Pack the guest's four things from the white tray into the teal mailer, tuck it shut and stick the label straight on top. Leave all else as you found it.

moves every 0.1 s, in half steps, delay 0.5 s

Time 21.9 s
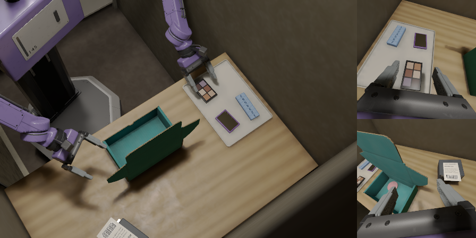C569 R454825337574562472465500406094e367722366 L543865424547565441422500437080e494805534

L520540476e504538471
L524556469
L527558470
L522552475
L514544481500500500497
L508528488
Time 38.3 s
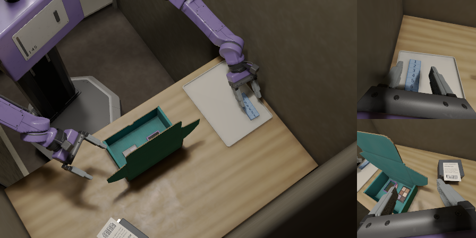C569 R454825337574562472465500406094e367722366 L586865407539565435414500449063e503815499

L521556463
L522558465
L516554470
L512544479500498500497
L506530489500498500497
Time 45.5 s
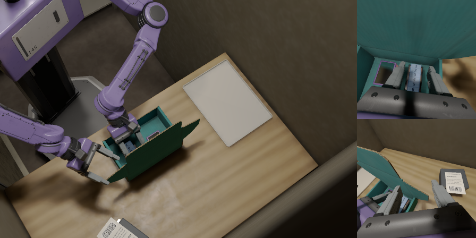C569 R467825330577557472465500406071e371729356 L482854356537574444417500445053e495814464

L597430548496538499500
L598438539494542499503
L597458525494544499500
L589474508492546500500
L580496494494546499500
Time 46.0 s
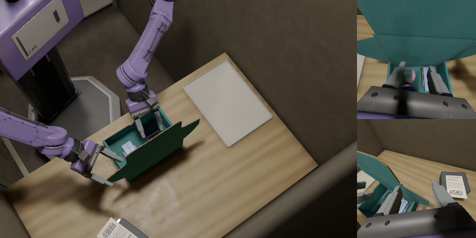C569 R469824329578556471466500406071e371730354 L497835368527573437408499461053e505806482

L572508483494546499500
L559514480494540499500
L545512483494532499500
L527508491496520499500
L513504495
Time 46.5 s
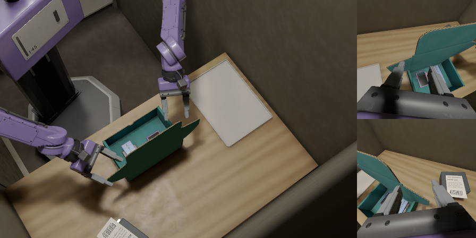C569 R469824329578556471466499406071e371730354 L517824375507570429401499489056e507802496

hold
hold
hold
R500516500 L500518500
R500534500 L500534500
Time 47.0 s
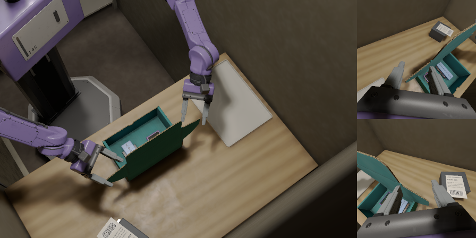C569 R469824329578556471466500406071e371730354 L529825372488567427401499516056e506803490

R500552500 L500554502
R502560498 L500560500
R500560498 L500562500
R500554500500498500500 L500554500500500500497
R498540502 L498540500e493522497
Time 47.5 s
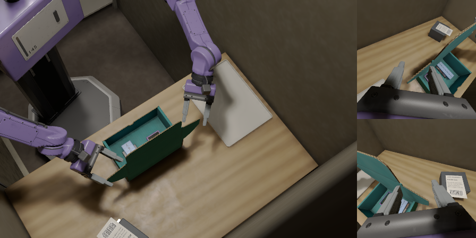C569 R469825329578556471466500406071e372730353 L529826371487567427402500517056e506803489

R498528502500500500496 L498528502500498500496e494518501
R495514503500506500500 L495514507500492500500e496514511
R487508507500514500496 L495506513500484500496
R482502514500522500500e534478536 L489500518500474500500
R479500518500526500496e542472547 L486500523500468500496
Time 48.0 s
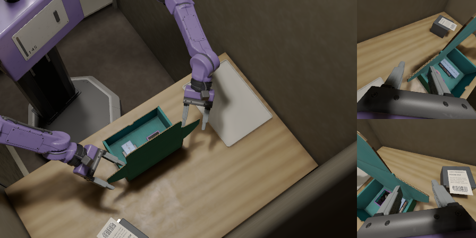C569 R469836329578556471466500406071e376738347 L529838372487567427402500517053e505807489

R480498524500530500500e550472557 L478500525500464500500
R484498530500532500496 L474500524500460500496
R488500533500536500500 L469500518500458500500
R493500538500536500496 L464500513500456500496
R502500540500538500500 L459500508500454500500
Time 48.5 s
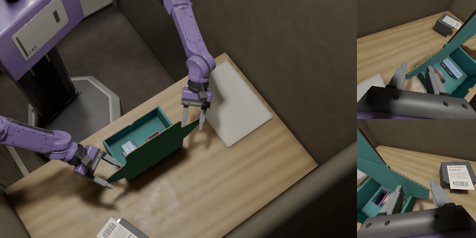C569 R467840330576556467461500408063e380738348 L529841373492567426400500510045e504810493

R509500543500536500496 L458500504500454500496
R514500540500536500500e557500568 L457502498500456500500
R518500537500534500496 L460502492500456500496
R521500533500532500500 L463502487500460500500
R524500528500530500496 L469500486500462500496
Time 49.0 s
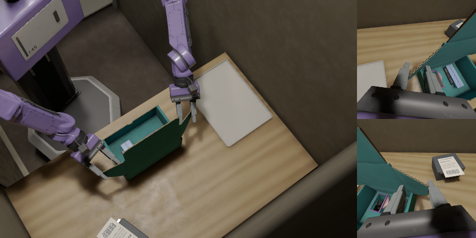C569 R463840335566556450440500420053e391733360 L524841378514567427402500481035e504810501

R525500522500528500500 L474500485500466498500
R522502518500524500496 L479500486500470498496
R516502511 L484502489
R507500507500506500496 L493502493502490500496
hold
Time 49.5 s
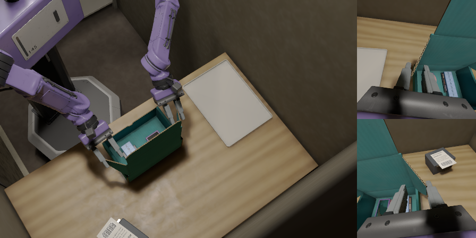C569 R466840343551556435421500438046e402733373 L516841378536567435413500451027e504812497

R502500502500500500496 L500500498500500500496
L500500500500500500500
R500500502500500500496 L500500500500500500497
R500500500
R500500500500500500496 L498500500500500500497
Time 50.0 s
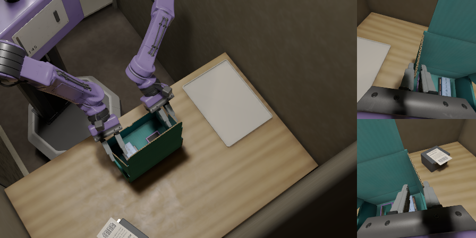C569 R469840346541556428413499451035e407736378 L512841376548567443423500436016e504812489

hold
R500500500500500500496
hold
R500500500500500500496 L500500500500500500497
hold
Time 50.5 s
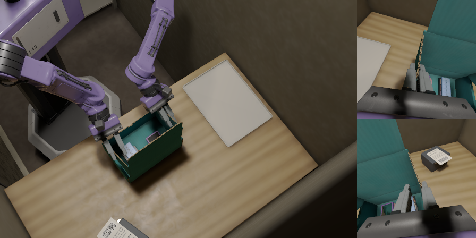C569 R469840347541556428413500451027e407736378 L512841376548567443423500436009e504812489

R500500498500500500496
hold
R500500500500500500497
hold
R500500500500500500497
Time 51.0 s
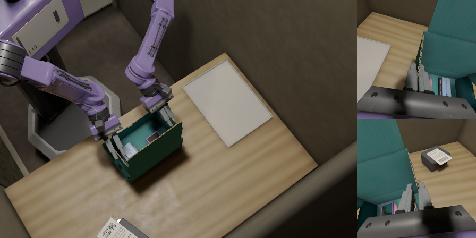C569 R469840347541556428413500451016e407736378 L512841376548567443423500436006e504812489

hold
hold
hold
R500500498500500500497
hold
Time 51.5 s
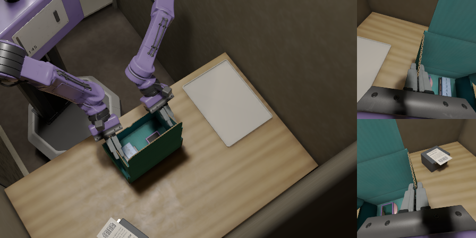C569 R469840347541556428413500451008e407736378 L512841376548567443423500436006e504812489

R498500500 L498500500
R495504503500496500505 L493504504498494500500e495510497
R490510510500492498500 L487510509496490499500
R483518518502490498500 L483516516493490497500
R480526522 L480522520493494497500
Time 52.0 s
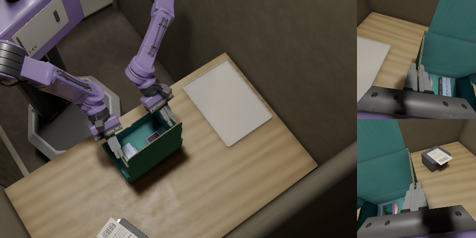C569 R469840347541556428413500450003e407736377 L512841376548567443423500436006e504812489

R481534526504496499500 L480530522491498496500
R481540526504500499505e517524484 L480534522491500496500
R481546526504500499500e520530480 L480538522491500496500
R482546524504498497500e519536474 L484540520491500496500
R484548522e519538472 L485540517491500496500
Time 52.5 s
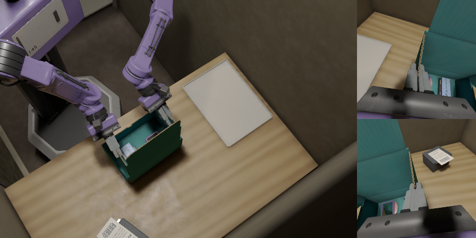C569 R469840347544554429415500448003e407736378 L511841377550566443425499434006e503814489

R487548519504498499500e519538474 L489540515491502496500
R491544514e518536478 L490536512493502497500
R494538511504498499500e515532483 L494532509495502497500
R497528507 L495522505
L498512500498500500500
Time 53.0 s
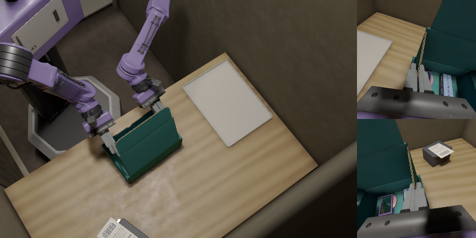C569 R464847353548552429416503446003e411740377 L506847382554558439426497432006e501818495

hold
hold
R502506498 L502502498502500502500
hold
hold
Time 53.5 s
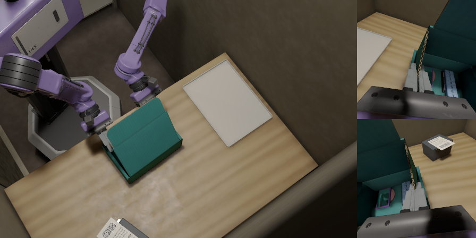C569 R462854356549551430417505445003e414747374 L504854385555553435426496433006e499821500

R502506498502500502500
hold
hold
L503502495
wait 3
L502502498
hold
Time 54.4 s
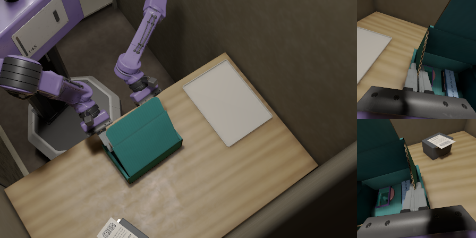C569 R462855356549552430417505445003e414747373 L504854385555553435426495433006e499822500

hold
R502502498500500500500
hold
hold
hold
R500500500
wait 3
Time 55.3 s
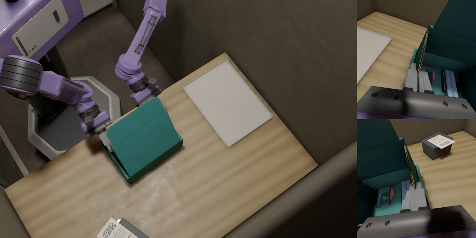C569 R462855356549552430417505445003e415747373 L504854385555553435426495433006e499822500

R500500500500500500515
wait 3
R499498504
R487488519502500502500
R476476533500498502507
R468466535496490503500
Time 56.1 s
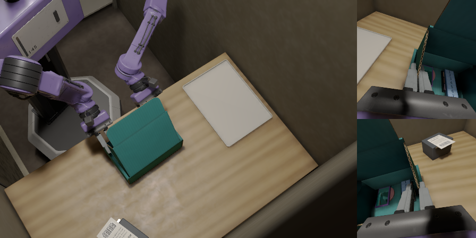C569 R462855356549552430417505445018e414747373 L504854384555553435426495433006e499821500

R469464527492478502509e478464513
R476470505486468503500e477468509
R482476483484460503503e478474500
R490484469481458506500e476484482
R493486465481456506503e477486478
R495490466481456506500
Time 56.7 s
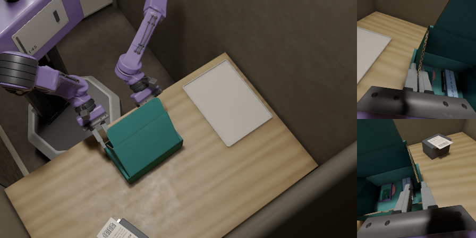C569 R458851361550552431418504443029e413744375 L504854384554553435425495433006e499821500

R495490466480454504503
R498490470480454504500
R501490473480454504500
R503490477481454506500
R504490479481456506500e496496501
